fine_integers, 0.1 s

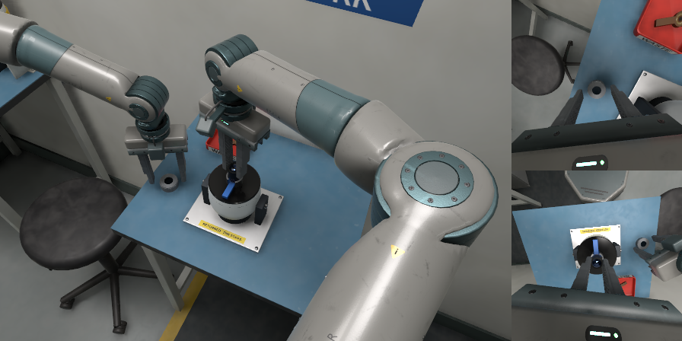R 587 80 179, 0 0 -100, 0 100 0, 26. L 539 262 38, 0 0 -100, 69 -73 0, 68. Base. Camera 240 -208 766, 50 34 -80, 60 -80 4
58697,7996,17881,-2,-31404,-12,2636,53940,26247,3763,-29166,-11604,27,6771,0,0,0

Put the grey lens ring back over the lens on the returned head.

58709,7999,17875,0,-31401,-21,1948,53901,26264,2019,-29167,-11604,23,6771,-14,-2,0
